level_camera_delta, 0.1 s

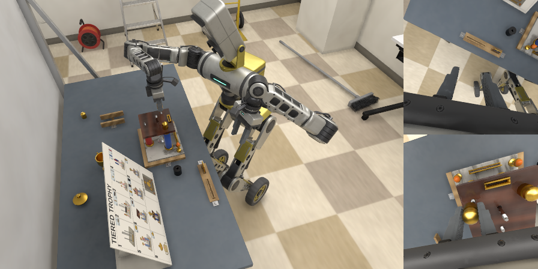R -225 915 1038, 0 100 0, 25 0 -97, 25. L 104 813 748, -26 95 -15, -48 0 88, 42. Base. Camera 1106, -3 73 68, 100 4 0

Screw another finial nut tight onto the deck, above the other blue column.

R501510495500498500475 L500500500 B500500500
